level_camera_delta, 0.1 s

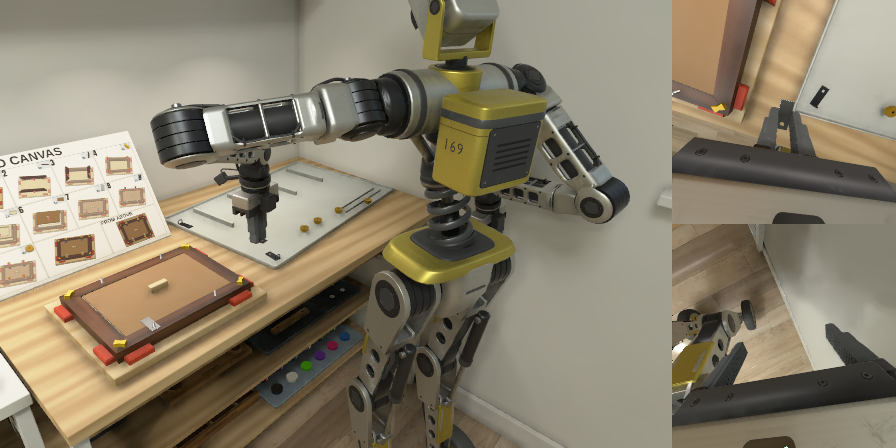R 457 652 1159, 18 98 10, 76 -20 61, 110. L -164 533 954, 0 100 1, 49 -1 87, 17. Base. Camera 637, 2 46 89, 100 -4 0

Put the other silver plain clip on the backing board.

R500500500 L480498441499508500483 B500500500
